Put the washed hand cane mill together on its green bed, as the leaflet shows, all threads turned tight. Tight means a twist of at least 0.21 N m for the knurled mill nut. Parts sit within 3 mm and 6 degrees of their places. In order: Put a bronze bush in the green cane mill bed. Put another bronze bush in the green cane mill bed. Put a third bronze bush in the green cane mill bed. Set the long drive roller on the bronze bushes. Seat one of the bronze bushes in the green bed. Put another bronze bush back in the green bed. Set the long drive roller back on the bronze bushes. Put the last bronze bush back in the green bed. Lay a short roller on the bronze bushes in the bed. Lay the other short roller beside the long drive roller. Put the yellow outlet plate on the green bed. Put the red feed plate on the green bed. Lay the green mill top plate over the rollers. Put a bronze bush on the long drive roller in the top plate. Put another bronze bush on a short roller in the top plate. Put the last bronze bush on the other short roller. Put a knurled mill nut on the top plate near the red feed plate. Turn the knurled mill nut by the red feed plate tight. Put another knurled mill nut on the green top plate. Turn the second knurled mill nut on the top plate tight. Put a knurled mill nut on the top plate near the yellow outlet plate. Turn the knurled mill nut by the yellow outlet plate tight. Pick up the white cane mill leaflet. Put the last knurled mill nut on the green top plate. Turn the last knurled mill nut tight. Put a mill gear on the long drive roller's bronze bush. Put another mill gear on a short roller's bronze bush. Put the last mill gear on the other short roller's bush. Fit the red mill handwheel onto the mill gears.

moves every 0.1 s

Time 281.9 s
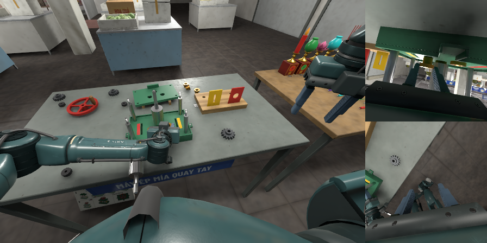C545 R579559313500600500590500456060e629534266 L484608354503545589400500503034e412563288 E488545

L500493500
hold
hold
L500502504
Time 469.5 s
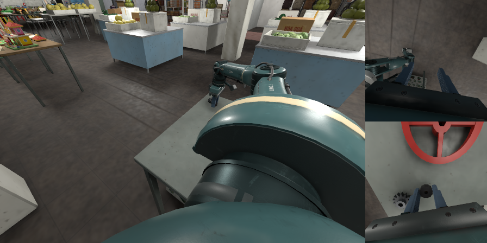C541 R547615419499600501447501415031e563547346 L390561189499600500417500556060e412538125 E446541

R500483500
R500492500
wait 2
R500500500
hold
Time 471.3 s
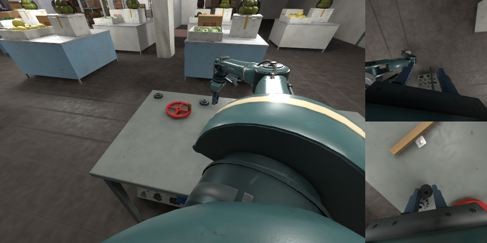C541 R547612419499600501447500415031e564546346 L390561189500600500417500556060e412538125 E446541

R500500500500500499500 B495519426
B495518430
B495517436
B496515443
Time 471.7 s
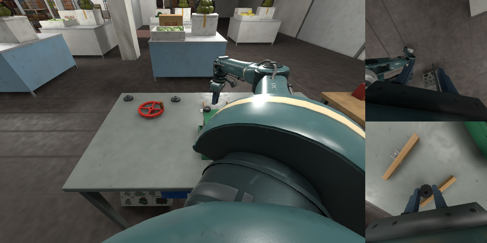C541 R546612419500600501447501415031e564546346 L390560189499600500417500556060e412538125 E446541

B497512452
B497510462
B498507472
R500500500 B499504484
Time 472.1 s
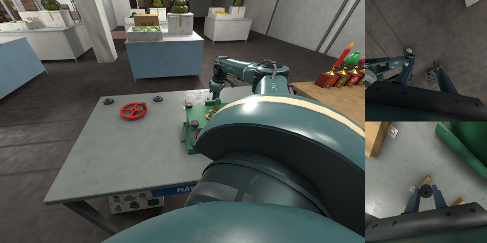C541 R547612419500600501447501415031e565546345 L390560189499600500417500556060e411538125 E446541

B500501493
B501499492
B504498483
B508497470
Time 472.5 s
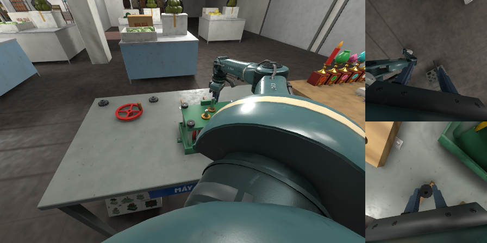C541 R546612419500600501447501415031e563546346 L390560189499600500417499556060e412538125 E446541

B511496459
B513495449
B515494441
B517493433
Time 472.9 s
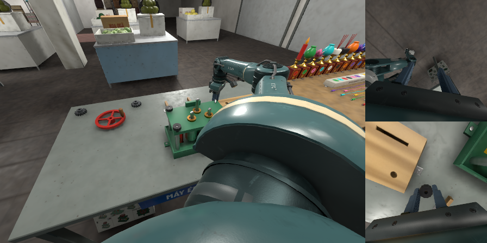C541 R546612419500600501447501415031e566546345 L390561189499600500417500556060e409538128 E446541

B518493428
B519492424
B519492422
B519492422
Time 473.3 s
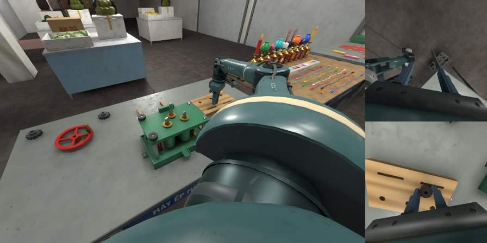C541 R547612419500600501447501415031e564546346 L390561189500600500417500556060e412538125 E446541

B519492424
B519492427
B518493431
B516494438
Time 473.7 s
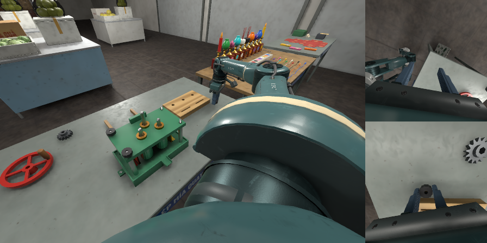C541 R547612419500600501447501415031e566546345 L390561189500600500417500556060e409538128 E446541

B513494446
B511495456
B509497465
B506498476
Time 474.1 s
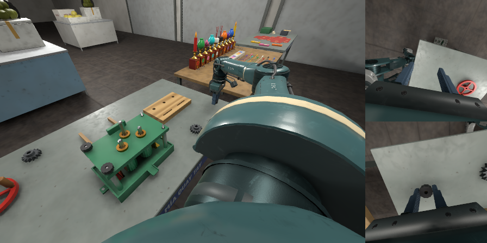C541 R546612419500600501447501415031e563546346 L390560189499600500417500556060e412538124 E446541

B503499488
hold
hold
hold
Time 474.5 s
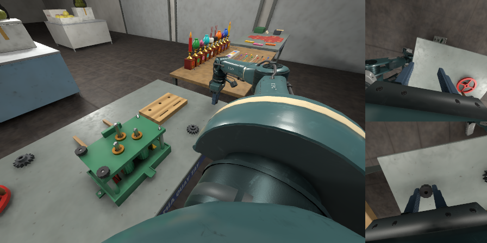C541 R546612419500600501447501415031e564546346 L390561189499600500417500556060e412538125 E446541

hold
R499500500500499500500
R494498496500494500500
R488496492500488500500
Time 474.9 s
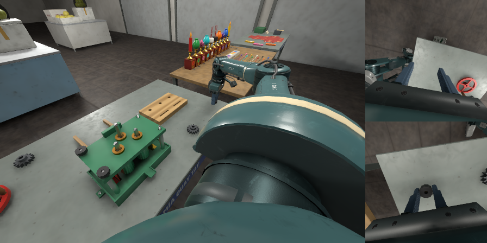C541 R545611418500600501452501412031e564545346 L390560189499600500417500556060e412538124 E446541

R480493487500480500500
R473491483500472500500
R469489481500468500500
R467488480499467500500
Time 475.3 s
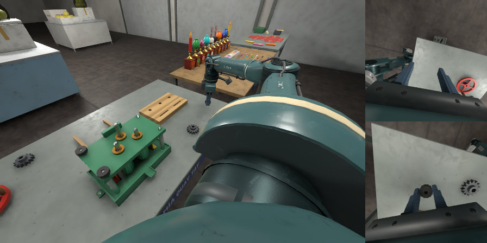C541 R533607410500600502492502400031e568543344 L390560189499600500417500556060e412538125 E446541

R467488479499466500500
R467489479499466501500
R467489480500466501500
R466489480500466500500
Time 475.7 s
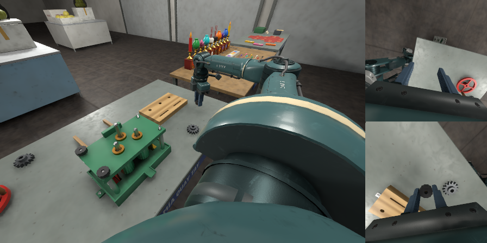C541 R518602402499600501542501409031e568542344 L390560189499600500417500556060e412538125 E446541

R466489479499467500500
R467488480499467500500
R468488480500467500500
R467489479500466501500
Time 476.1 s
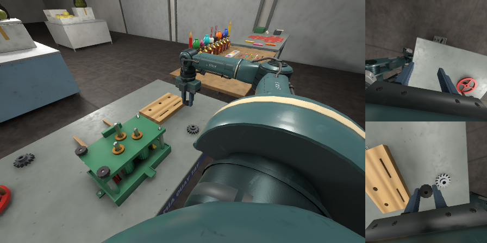C541 R504597393500600501581501441031e564544346 L390560189499600500417500556060e412538125 E446541

R467489480500467501500
R467489480500467500500
R467489480500467500500
R467489480500467500500
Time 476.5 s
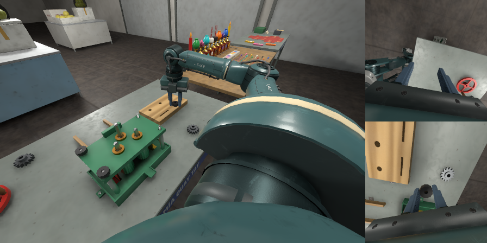C541 R491593385499600501598501481031e557547349 L390560189499600500417500556060e412538125 E446541

R467489480500466500500e477502508
R467489480500467500500
R467488480499467501500
R467489480499466501500
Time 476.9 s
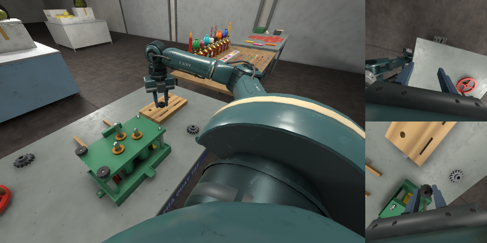C541 R477588376499600500595501531031e547548352 L390561189499600500417500556060e412538125 E446541

R467489479500466500500
R467489479500466500500
R467488480500466501500
R468489481500467501500e472495502
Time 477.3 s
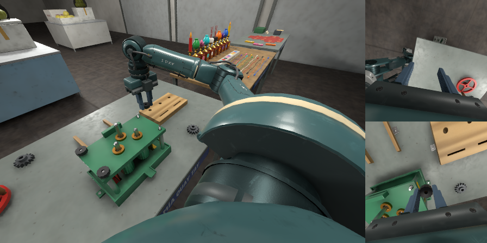C541 R461583366499600499562501578031e534549354 L390561189499600500417500556060e412538125 E446541

R469490481500468500500e470489502
R470491482500470500500e472487501
R480500488500481501500e484493500
R491508494500491501500e496496500
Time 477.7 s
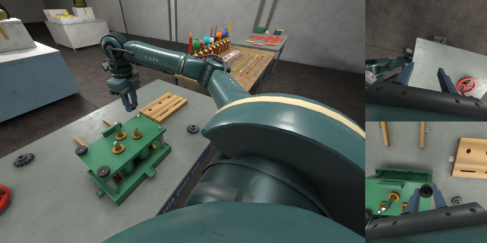C541 R450581360499600499531501595031e524545354 L390560189499600500417500556060e412538125 E446541

R499509498
R500503500
hold
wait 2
R502501500
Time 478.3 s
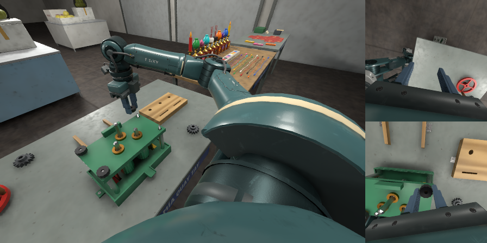C541 R450582360499600499530501595031e524544354 L390560189499600500417500556060e412538125 E446541

R505502499500500499500
R506502499
R506503500
R505503500500500499500
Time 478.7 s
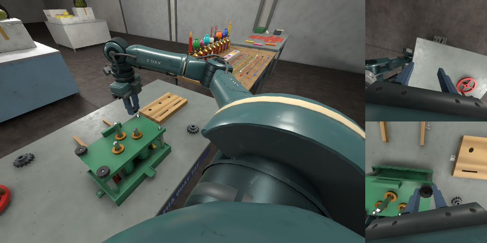C541 R452583359499600499530501595031e526545354 L390560189499600500417500556060e412538125 E446541

R504503500
R504504500
R503505500
R502505500
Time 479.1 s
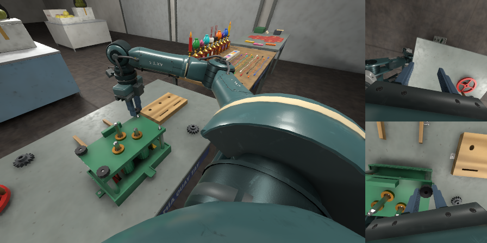C541 R454585359500600499530501596031e527545354 L390560189499600500417500556060e412538125 E446541

R501505500
R500506500
R500506500
R500506500
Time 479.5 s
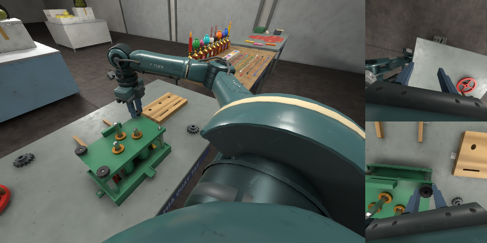C541 R454587359500600499530501595031e528546354 L390560189499600500417500556060e412538125 E446541

R500504500500507500500
R500503500500515500500
R500503500500518500500
R500503500500519499500
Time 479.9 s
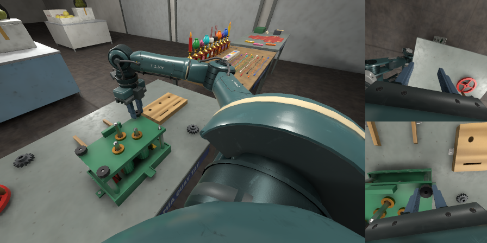C541 R454587359500600499546500589031e528546354 L390560189499600500417499556060e412538125 E446541

R500503500500520499500
R500503500500520500500
R500503500501519499500
R500503500501519499500
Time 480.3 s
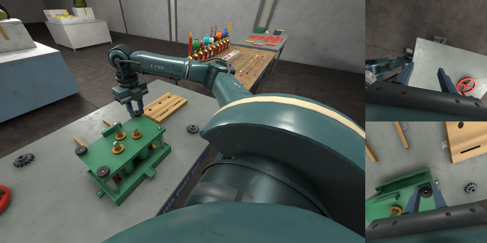C541 R454587359500600499569500572031e527546354 L390560189499600500417500556060e412538125 E446541

R500503500500513499500
hold
hold
R500500500500500500500
hold
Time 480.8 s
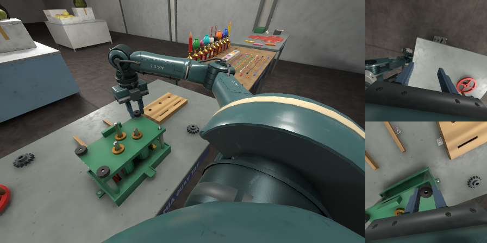C541 R454587359500600499577500564031e528547354 L390560189499600500417500556060e412538125 E446541

hold
hold
R500500500500500500510
hold
hold
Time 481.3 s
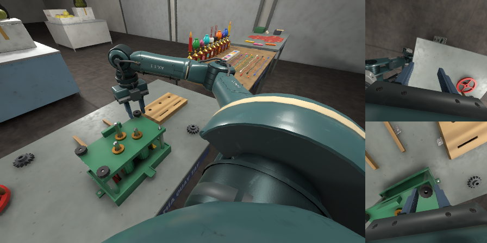C541 R454587359500600499577500564041e528547354 L390560189499600500417500556060e412538125 E446541

hold
hold
R503500497
R509499493
R512499494
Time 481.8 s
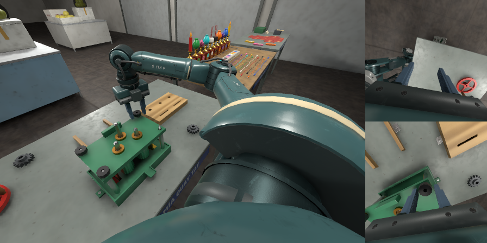C541 R456587358500600499577500564041e530546354 L390560189499600500417500556060e412538125 E446541

R509500499
R501500506
R492501512
R488501518
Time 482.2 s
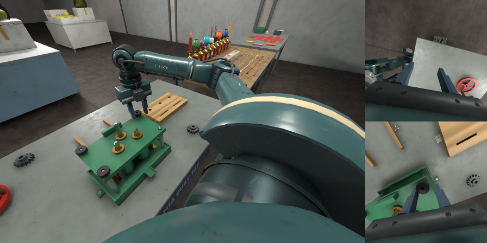C541 R456587359500600499576501565041e530547354 L390560189499600500417499556060e412538125 E446541

R488501521
R496501521
R507501521
R516501518501501499500
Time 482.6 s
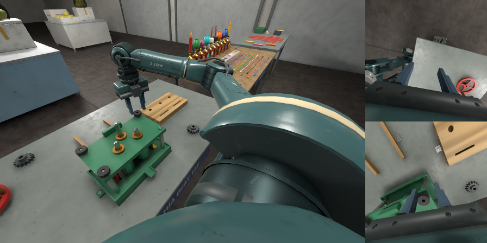C541 R454587367499600499577501564041e527546354 L390560189500600500417500556060e412538125 E446541

R522501511
R520500499
R518500488
R515500481
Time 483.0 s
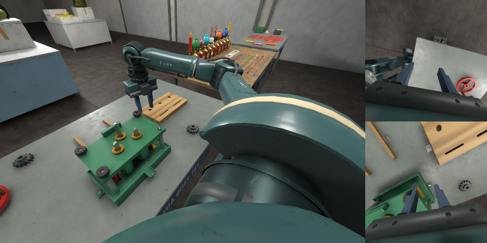C541 R462587368500600500578500563040e534546354 L390560189499600500417500556060e412538124 E446541

R511500480
R504500480
R494500480
R484500483
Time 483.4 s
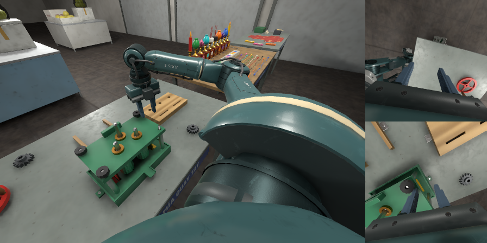C541 R464588360501600500577499563040e537546354 L390560189499600500417499556060e412538125 E446541

R478500490
R479500501
R481500513
R485500520
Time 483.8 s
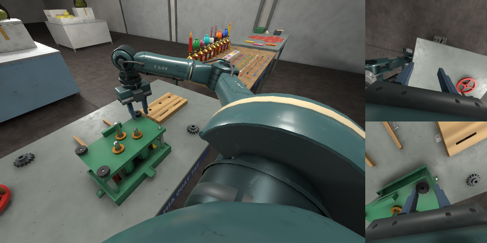C541 R456588359501600499577500564041e529547354 L390560189499600500417500556060e412538125 E446541

R488500520
R496500520
R506500521
R516501518
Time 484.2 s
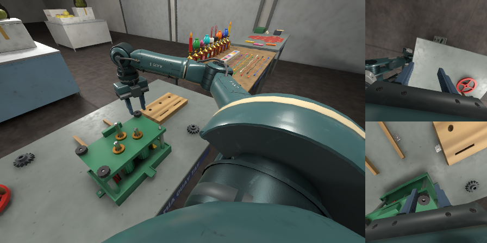C541 R454588367500600499577501564041e527547354 L390560189499600500417500556060e412538125 E446541

R522501511
R521500499
R518500488
R514500482
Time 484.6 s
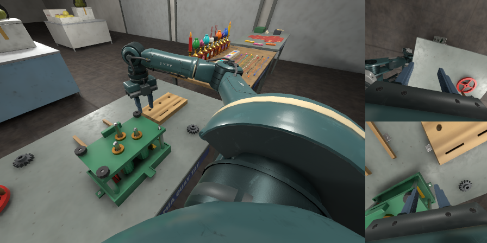C541 R462588368500600500578500563040e534546354 L390560189499600500417500556060e412538124 E446541

R512500481
R504500480
R494500480
R484500483
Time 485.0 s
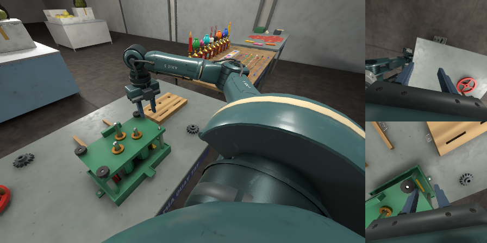C541 R465588361501600500578499563040e537547354 L390560189499600500417500556060e412538125 E446541

R479500490
R478500501
R481500514
R485500520
